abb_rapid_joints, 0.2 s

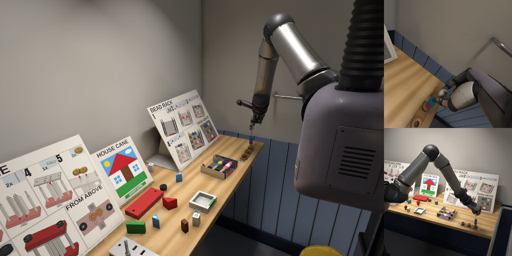R joints 145 28 -48 113 36 14 14, 318 -559 128, 25 -4 -97, -13 -99 0, 7, tips 13 24 104, 14 49 106, 6 37 56, -8 35 49. Torso joints 792. Base. Camera 148 480 522, 40 -84 -36, -91 -42 -2
MoveAbsJ [145.1,28.4,-48.1,112.8,35.8,14.1,14.4], vmax, fine, tool0;
g_MoveTo 6.6;
Set_thumb [12.8,23.5,104.2];
Set_index [13.7,48.8,106.0];
Set_middle [5.6,36.6,55.9];
Set_ring [-8.3,34.9,49.4];
Set_torso [791.8];
Set_base [0.0,0.0,0.0];

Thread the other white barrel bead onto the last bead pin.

MoveAbsJ [142.7,32.7,-45.2,111.3,34.7,17.8,14.8], vmax, fine, tool0;
g_MoveTo 0.0;
Set_thumb [13.5,29.1,103.0];
Set_index [14.4,43.2,104.3];
Set_middle [5.6,36.6,55.8];
Set_base [0.0,-0.1,0.0];
